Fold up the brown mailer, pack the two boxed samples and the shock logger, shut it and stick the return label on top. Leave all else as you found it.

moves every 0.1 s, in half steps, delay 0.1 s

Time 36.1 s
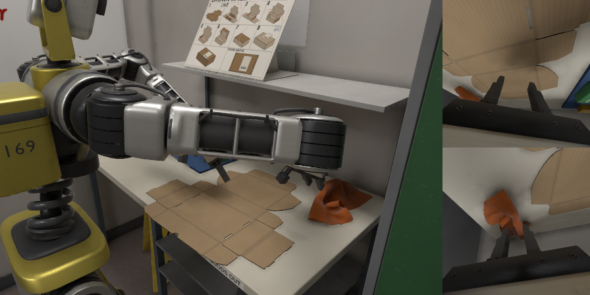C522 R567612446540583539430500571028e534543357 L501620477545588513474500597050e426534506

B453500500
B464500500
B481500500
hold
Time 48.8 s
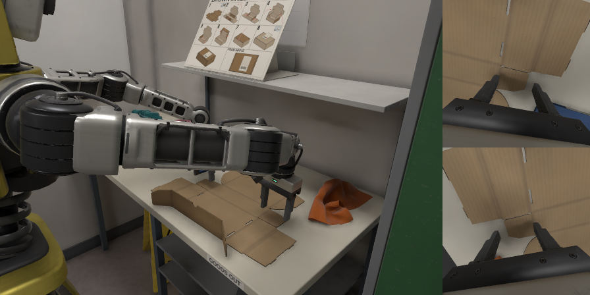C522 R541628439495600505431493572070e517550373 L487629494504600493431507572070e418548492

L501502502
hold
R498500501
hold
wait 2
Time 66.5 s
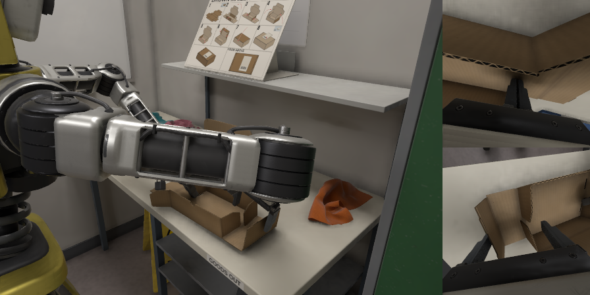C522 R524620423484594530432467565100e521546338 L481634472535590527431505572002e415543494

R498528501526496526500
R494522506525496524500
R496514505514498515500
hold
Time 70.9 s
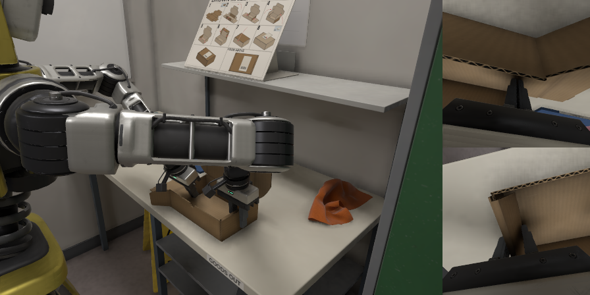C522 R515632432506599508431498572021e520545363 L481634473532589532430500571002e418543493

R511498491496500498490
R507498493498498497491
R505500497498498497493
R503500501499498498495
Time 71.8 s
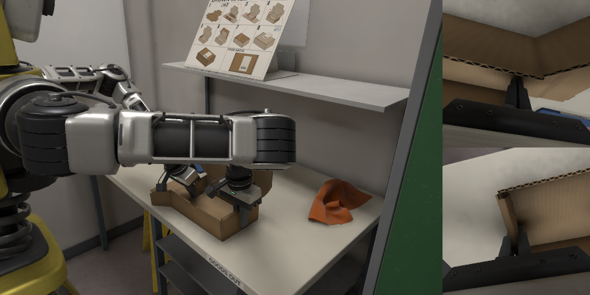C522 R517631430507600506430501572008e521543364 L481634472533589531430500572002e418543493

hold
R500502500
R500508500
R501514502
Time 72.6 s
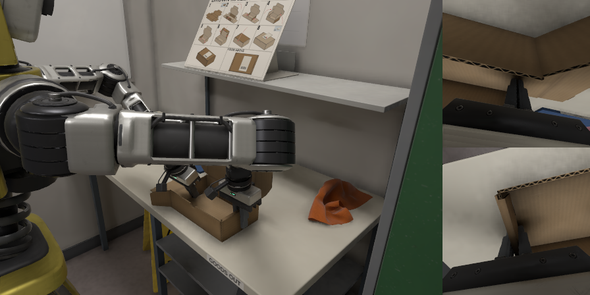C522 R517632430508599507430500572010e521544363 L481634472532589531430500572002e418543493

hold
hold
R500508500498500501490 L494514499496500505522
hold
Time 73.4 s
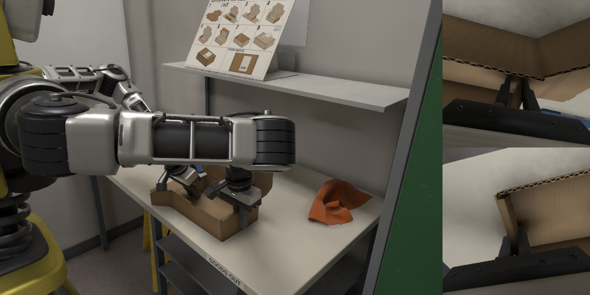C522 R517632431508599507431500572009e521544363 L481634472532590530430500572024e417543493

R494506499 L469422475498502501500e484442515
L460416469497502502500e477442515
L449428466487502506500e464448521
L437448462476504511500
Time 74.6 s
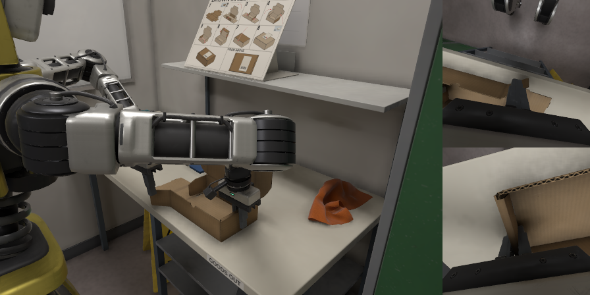C522 R516632430508599507431501573009e521544364 L451626453515599495433514573000e399538503

L511506557
L524498559
L537498550
L548502540e522494493
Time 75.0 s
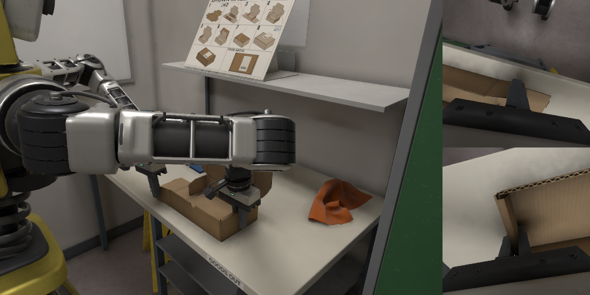C522 R516632430508599507431501573009e521544364 L454628465515599495433514573000e396537504

L555506526
L563510512498500501500
L563512495497500502500
L559512481496500505500
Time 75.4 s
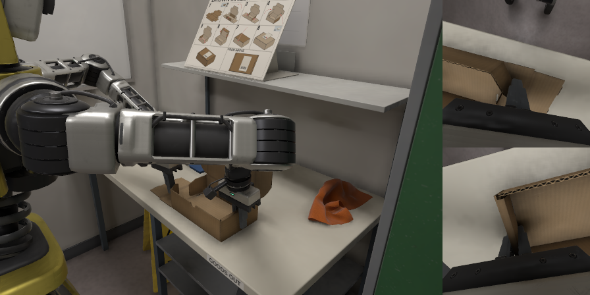C522 R516632430508599507431501573009e521544364 L467630469514599494433514573000e405539500

L549512466496500505500
L540510455494500506500
L528508451494500506500
L514504452e534502478
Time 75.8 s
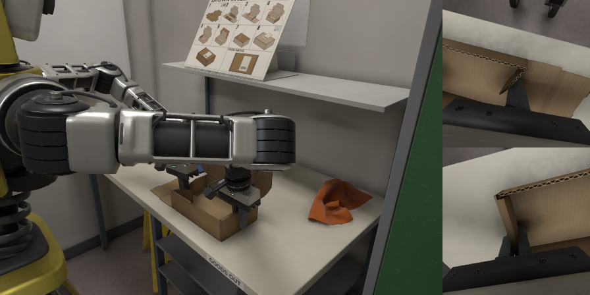C522 R516632430508599507431501573009e521544364 L476632461509599490432514572000e415543494

L503502457497500502500
L496500464
L494502473
L494502480
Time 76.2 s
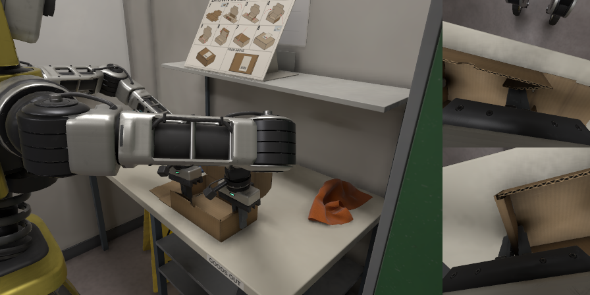C522 R516632430508599507431501572009e521544363 L477632453508599488432514572000e419543492

L496502486
hold
L502486511
L507462536502500499500
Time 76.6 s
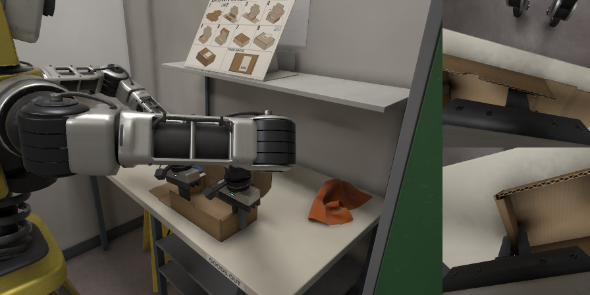C522 R516632430508599507431500572009e521544363 L476632451508599488432514572000e419543492

L504438550
L493424548503500498500
L482422545504500495540e452446529
L468434554505500492540e435448533
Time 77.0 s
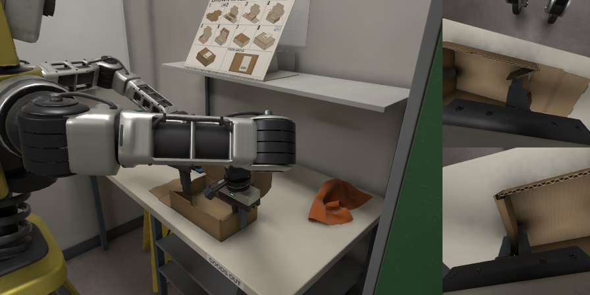C522 R516632430508599507431500572009e521544363 L476618460510599490432514572000e411533498

L457458566504500488540
L449486572503500486539
L448510574503500486500
L451530575501500487500
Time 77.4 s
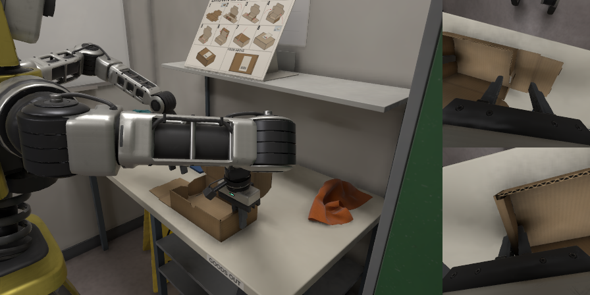C522 R516632430508599507431500572009e521544363 L466611475520598493434518573070e391530505

L462546573497502492500e435522514
L473562568493502497500e466528506
L484554549
L492528524
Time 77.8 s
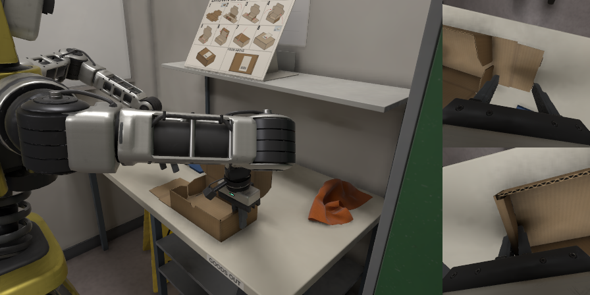C522 R516632430508599507431500572009e521544363 L458622490524596490436524573070e382536507

hold
hold
hold
L502500499498500501500
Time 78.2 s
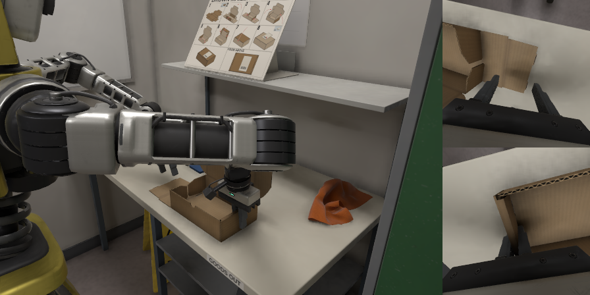C522 R516632430508599507431500572009e521544363 L458623491525596490436524573070e382536507

L500504500
R502504499503500505500 L498526501498498501500
R502504499507500507500 L496544501
R502504499506502506500 L497544499
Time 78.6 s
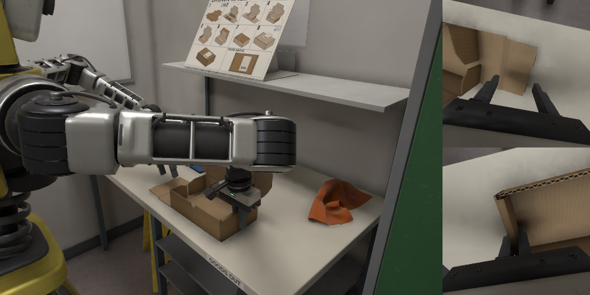C522 R516632430505599510431497572009e521544362 L457628491524597489435524572070e383539507

L502530496
L511516488
L519504481
L516496485
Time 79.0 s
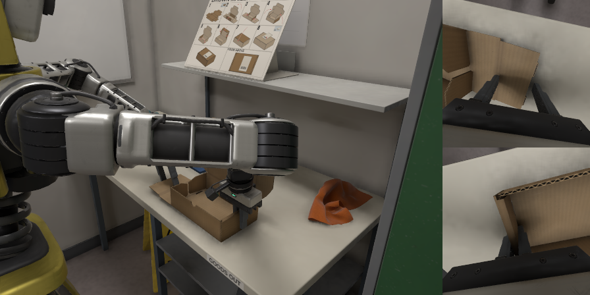C522 R516632430504599510431495573009e521544361 L459632489524596489435524572070e386541506

L511492491
L506486494
L506480491
L511476488
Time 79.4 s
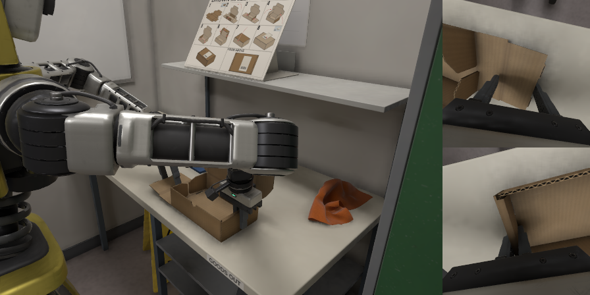C522 R516632430505599510431496573009e521544361 L460630488524597490435524572071e387541506

L516472485e513484498
R497504502501500502500 L520474480501500502500e524478496
L525478472503500505500e532486494
L530482466503500505500e542488492
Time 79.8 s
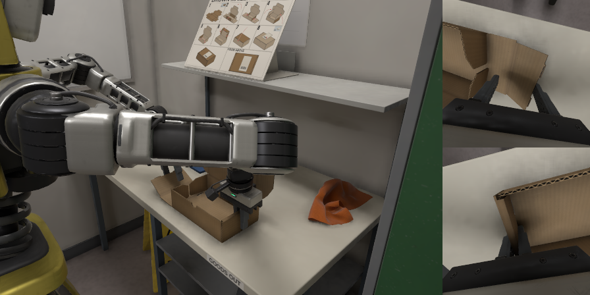C522 R517632430506599508432498573009e521544362 L464624485521597492434520572071e391536505

L536486460503500505500
L537492462506500506500
L535496463506500506500
L535504465505500504500
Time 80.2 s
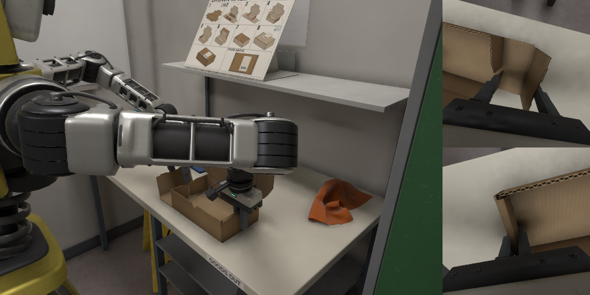C522 R517632430506599509432498573009e521544361 L470622478517598496433515572070e399535503

L534510464505500504500
L530514469506500506500
L526518474506500506500
L520522480
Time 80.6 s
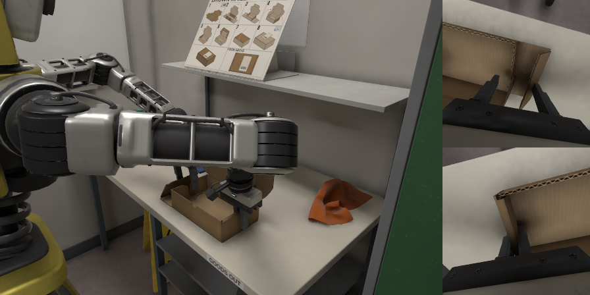C522 R517632430506599509432498573009e521544361 L477624471512599501432507573070e412536497

L511518491499500498500
L489492512489500490500
L469466532481502481530e417484545
L460466541475504476500e395490547
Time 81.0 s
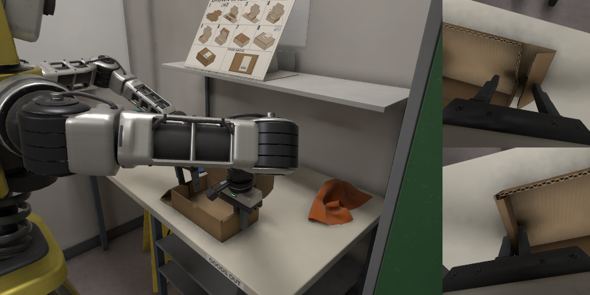C522 R517632430506599509432497573009e521544361 L475623472519598495433517572072e405536500

L464484536472504475500
L478506521472504475500
L491524508474504474500
L501528497474504474500
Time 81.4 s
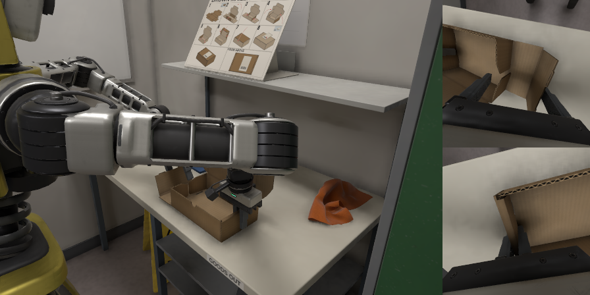C522 R516632430505599510431496573009e521544361 L470623477536590474441543568100e387542506

L506522494475502476500
L504512495486502485500
hold
L502500499
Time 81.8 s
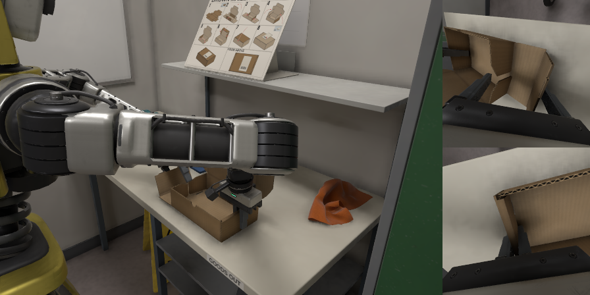C522 R516632430505599510431496573009e521544361 L470626476545581464448557563100e382549506

L500500500500500500500
L503500498
L516500485
L527498473
L524490475
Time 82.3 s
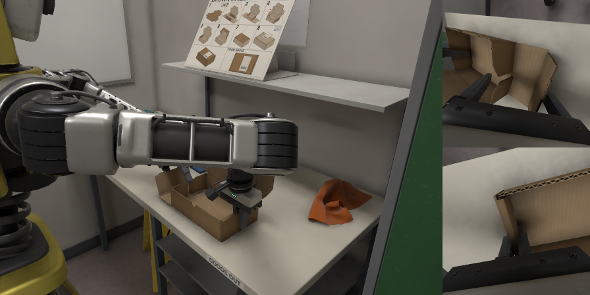C522 R516632430505599510432496573009e521544361 L473626474545582464448557563101e385549505

L521480477e519486500
R494504506496500498500 L519474478e519482500
R494504506494498494500 L521468477e514482500
R494504506496498498500 L521470477496502498500e512488500
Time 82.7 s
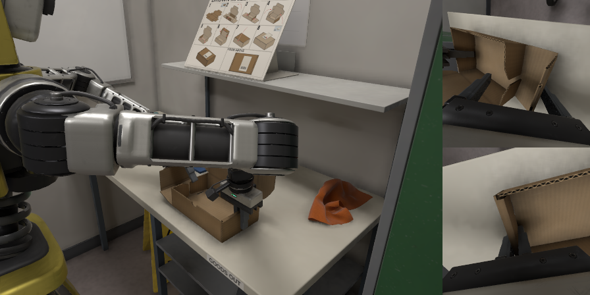C522 R517632430507599507432500573009e521544363 L476622471545582465447556563101e388545505

L517478482495500496500
L517480482494500494500
L517482482493502493500
L517484482490502492500
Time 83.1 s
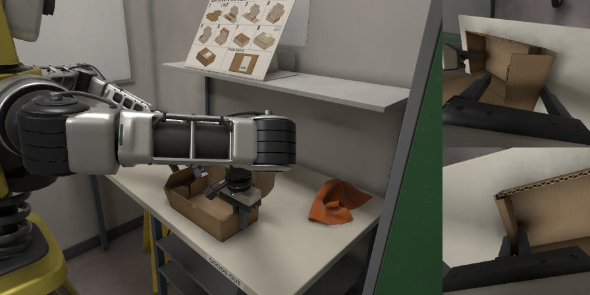C522 R517632430508599507431501573009e521544363 L480617467547580462449560562100e390545505

L513488484489502490500
L510490489491502489500
L506494494493502493475
R497504502 L501504502495500496500
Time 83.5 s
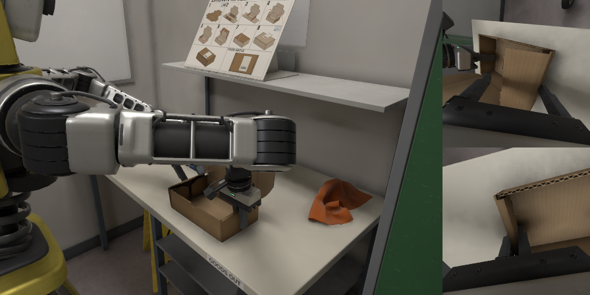C522 R517632430508599507431501573009e521544363 L482614464552574457454567558100e388548505

R497504502500500500500 L494514509497500499464
L494512509499500498500
R495504503 L494512506500500500493
L498514504511498510500
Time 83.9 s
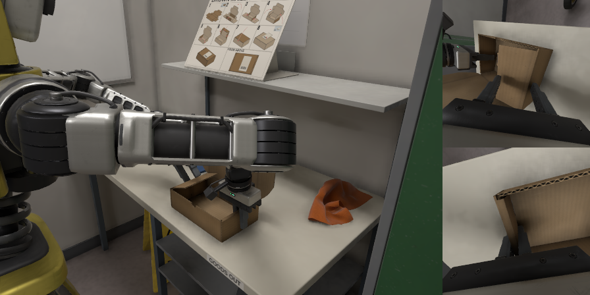C522 R517632430508599507431501573009e521544363 L481617466552573456454567558056e386550505

L503516501521498522496
L503516501527498527500e559450492
L503518501529496526495e565450486
L501518502529494526500
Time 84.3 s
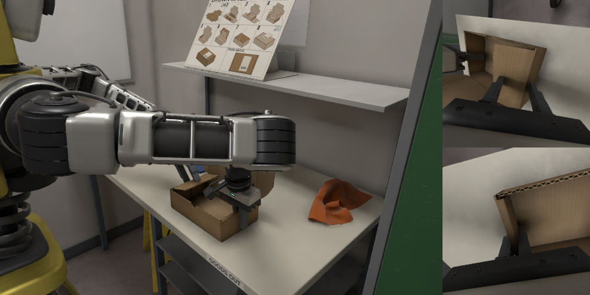C522 R517632430508599506432501573009e521544363 L481619466540586469444550566048e398541503

L501518502527496527494
L498520504527496527500
L498522504528496525492
L497524507528496525500
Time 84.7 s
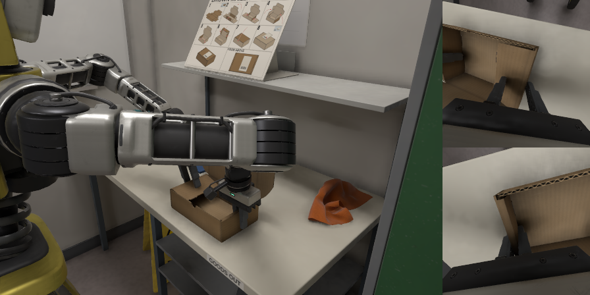C522 R517632430508599506432501573009e521544363 L481622467525596487435526572042e408536499

L496528505522496524496
L494532506515498516500
L496536505508500509500
L496536505505500504500e516512487
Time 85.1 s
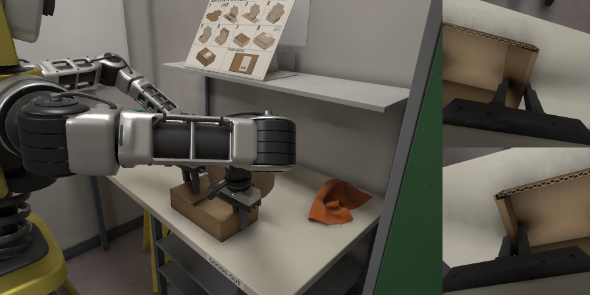C522 R516632430508599507432501573009e521544363 L480628468509600505431503573031e420537492

L498530504
L498520501
L498508501501500502486
L496500505
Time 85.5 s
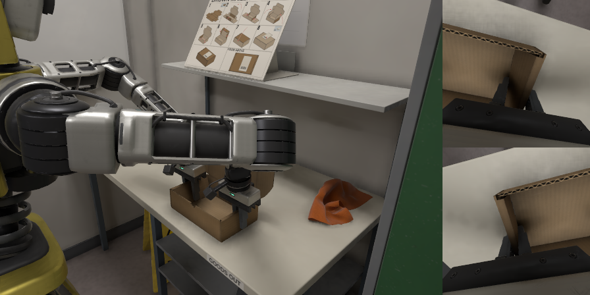C522 R516632430508599507432501573009e521544363 L479633468508600506431501573031e421538491

L494498509500500500490
L494496509501500502490
L494494509502500503490
L494494506502500503490
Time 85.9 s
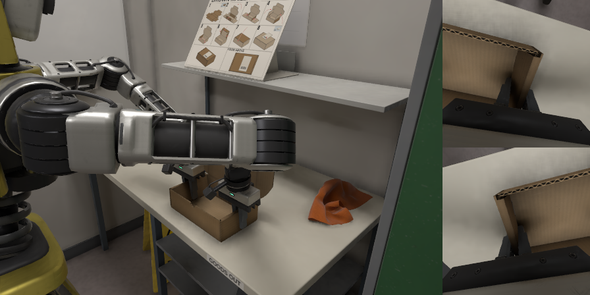C522 R516632430508599507432500573009e521544363 L478632469508600505431502572017e419537492

L499498503503500501492
L500500500500500500493
L502498499500500500495
L502498499499500498495
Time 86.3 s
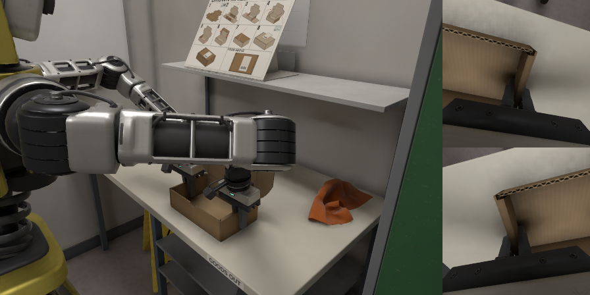C522 R516632430508599507432500573009e521544363 L478632470507600507431500573009e419537492

L502498499499500498500
L502498499499500498509
hold
hold
hold
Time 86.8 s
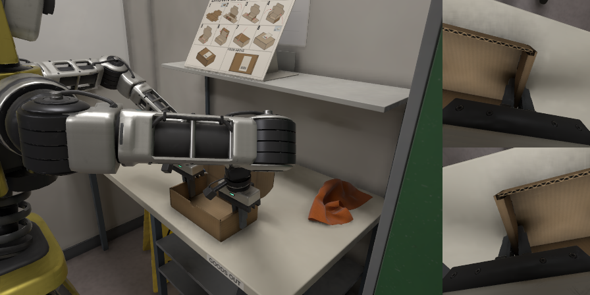C522 R516632430508599507432500573009e521544363 L478631470506600507431499572009e420537492

L502500499
L502506499
L502512499499500498509
L502510499
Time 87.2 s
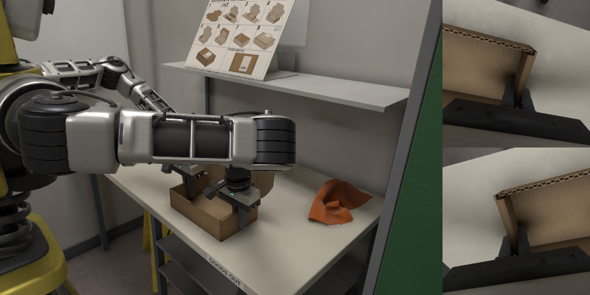C522 R516632430508599507432501573009e521544363 L478632470507600507431500573010e419538492

hold
hold
R500504500500500500521 L502506499500500500521
hold
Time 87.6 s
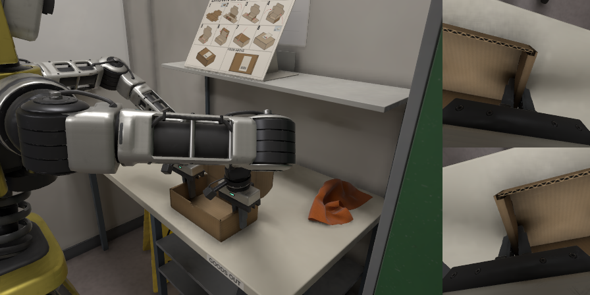C522 R516632430508599507432500573014e521544363 L478633470507600506431500573031e420538492

hold
hold
R498478501 L499480503
R496444501 L502442503
